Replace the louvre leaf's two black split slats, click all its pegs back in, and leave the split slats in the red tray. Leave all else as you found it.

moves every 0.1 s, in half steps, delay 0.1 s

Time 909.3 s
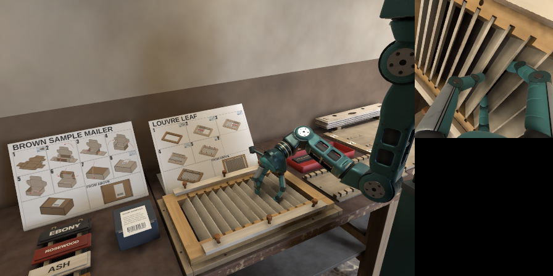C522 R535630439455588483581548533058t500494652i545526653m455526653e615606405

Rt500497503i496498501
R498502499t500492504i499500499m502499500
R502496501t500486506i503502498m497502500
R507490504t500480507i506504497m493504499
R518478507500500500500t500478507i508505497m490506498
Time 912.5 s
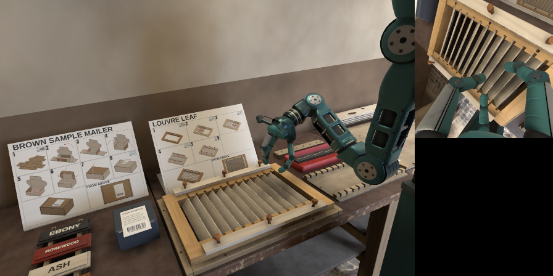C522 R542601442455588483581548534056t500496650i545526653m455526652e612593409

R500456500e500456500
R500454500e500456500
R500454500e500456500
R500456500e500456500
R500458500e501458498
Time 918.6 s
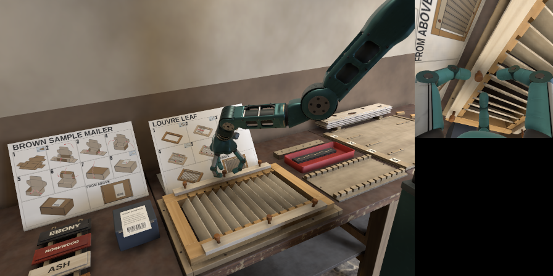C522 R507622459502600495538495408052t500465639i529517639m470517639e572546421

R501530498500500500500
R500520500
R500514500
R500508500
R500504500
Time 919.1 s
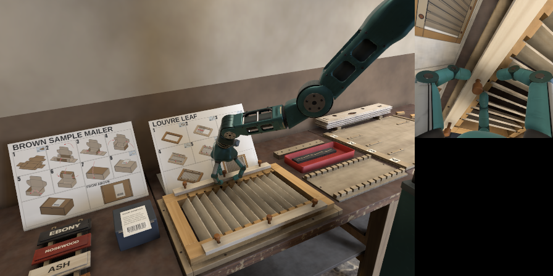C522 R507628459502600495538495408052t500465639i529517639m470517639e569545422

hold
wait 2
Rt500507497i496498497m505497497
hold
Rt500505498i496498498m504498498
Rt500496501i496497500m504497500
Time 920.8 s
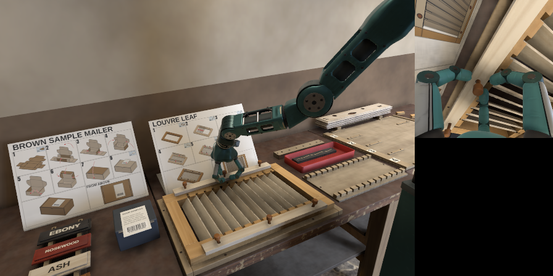C522 R507628459502600495538495408032t500468638i518510634m482510634e569544422

R500480500
R501476498
R504476495
R505480491
R507486482
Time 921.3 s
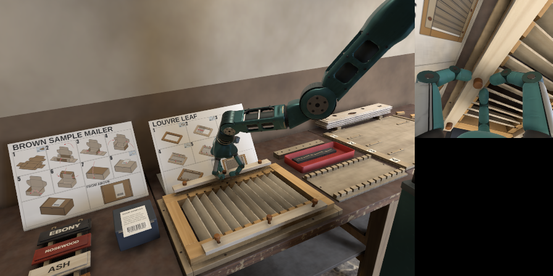C522 R507624458502600495538495408032t500468638i518510634m482510634e572546421

R509496476
R511500478
R508500484
hold
R500500497
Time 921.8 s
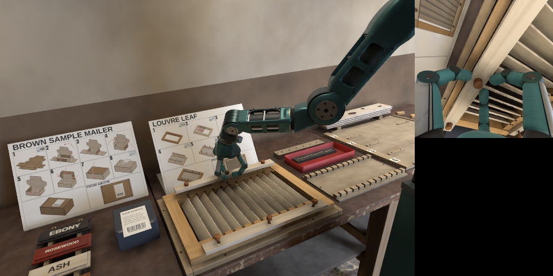C522 R509622453502600495538495408032t500468638i518510634m482510634e576549418

hold
hold
hold
R502502501
R502504501500498500500
R500508500
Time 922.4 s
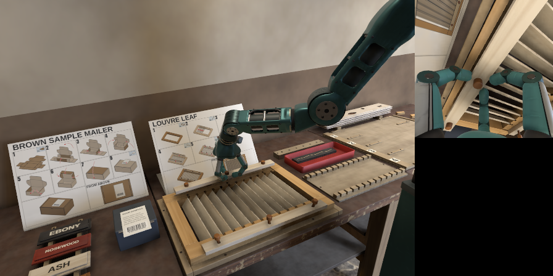C522 R509623453502600495538495408032t500468638i518510634m482510634e576549418

R501512498
R501516498
R500518500
R500518500
R500516500
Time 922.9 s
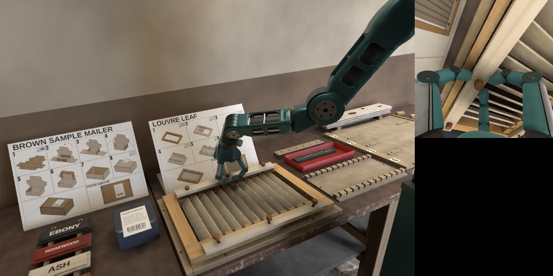C522 R509626453502600495539495408032t500468638i518510634m482510634e575549418

R500514500
R500510500
hold
hold
hold
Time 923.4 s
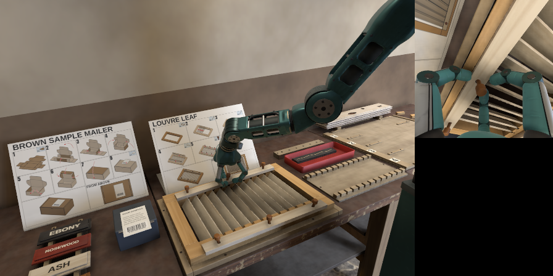C522 R509629453502600495539495408032t500468638i518510634m482510634e574548419

hold
hold
R501500498
R501496498
hold
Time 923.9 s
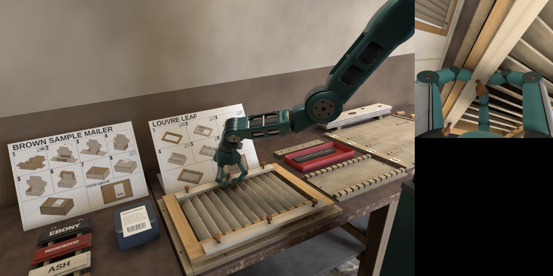C522 R509629453502600495539495408032t500468638i518510634m482510634e574548419

R500498500
R500502500
R500506500
hold
hold
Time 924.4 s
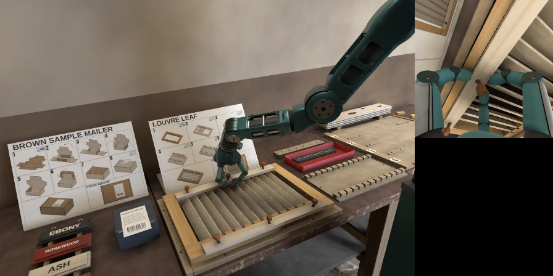C522 R509629453502600495539495408032t500468638i518510634m482510634e574548419

hold
hold
hold
R500500500
R500496500
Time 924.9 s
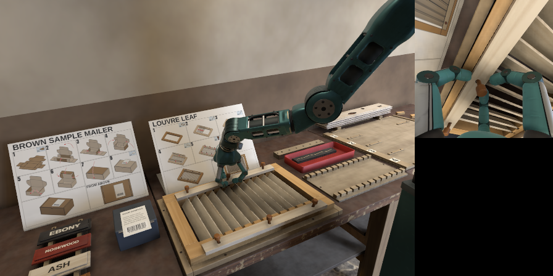C522 R509629453502600495539495408032t500468638i517510634m483510634e574548419

R498496499
hold
R500502497
R498504499
R500504500
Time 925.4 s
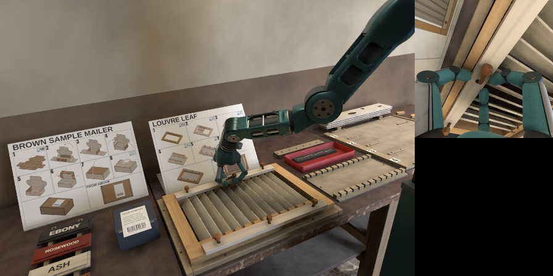C522 R509629453502600495539495408032t500468638i517510634m483510634e574548418

hold
hold
hold
hold
R499504502t500507497i496498497m504498497
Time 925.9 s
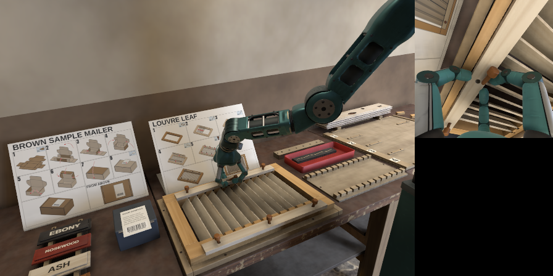C522 R509629453502600495539495408032t500468638i517510634m483510634e574548418

R496504505t500501500i499500500m501500500
R496502507t500499501i501500500m499500500
R496502507t500498504i502501500m498501500
R496504507i502501500m497501500
R495504509t500496506i503501500m497502500
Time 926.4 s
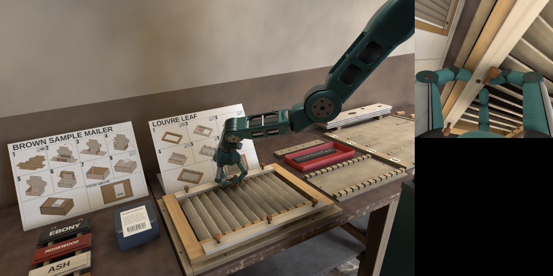C522 R509629453502600496539495408034t500467638i519511635m482511635e573547419

R495504509t500492508i509505502m491505502
R495506509t500490508i511506504m488507504
R499508507t500490506i511506504m490506504
Rt500491503i504503502m496502502
Rt500490503i500500501m500500501
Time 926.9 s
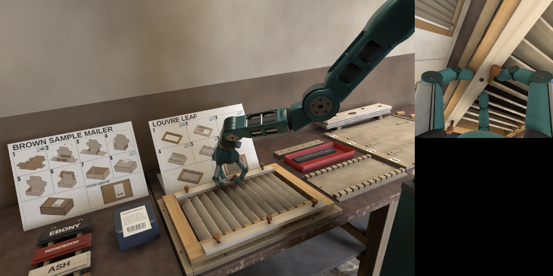C522 R508628455501600496539496408051t500468641i530517639m470518638e572547420

Rt500492500i498499500m502499500
Rt500491501
hold
Rt500494502
R503504500
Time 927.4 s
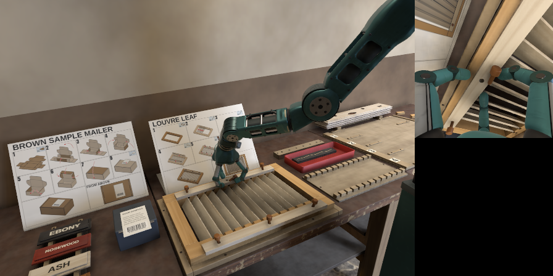C522 R508628455501600496539496408054t500464639i530517639m470517639e572547420

R503500500t500496502
R503488500
R501470498t500498502
R502450494t500500503
R505438488t500503502
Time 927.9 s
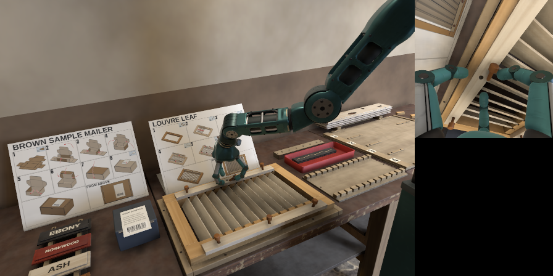C522 R508624455502600495539495408056t500461641i530517639m470517639e574548419

R513438469t500503500
R521442450t500504497
R531454425t500503497
R540464408
R544480396
